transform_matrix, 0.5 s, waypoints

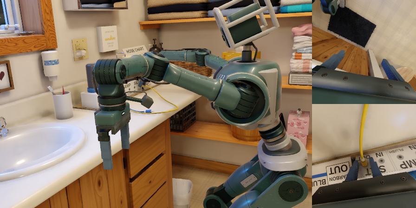R 640 -557 59, 49 -14 -86, 27 96 0, 32. L 355 579 122, 0 0 -100, 0 100 0, 110. Base. Camera 66 1242 442, 25 -93 -26, -97 -25 -5
right matrix: -0.829 0.268 0.490 0.640 0.231 0.963 -0.136 -0.557 -0.509 0.001 -0.861 0.059; gripper: 0.032
left matrix: -1.000 0.000 0.002 0.355 0.000 1.000 0.001 0.579 -0.002 0.001 -1.000 0.122; gripper: 0.110
base: 0.000 0.000 0.000

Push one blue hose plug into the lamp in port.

right matrix: -0.860 0.062 0.507 0.573 0.051 0.998 -0.036 -0.520 -0.508 -0.005 -0.861 0.128
left matrix: -1.000 0.001 0.002 0.355 0.001 1.000 0.001 0.579 -0.002 0.001 -1.000 0.123
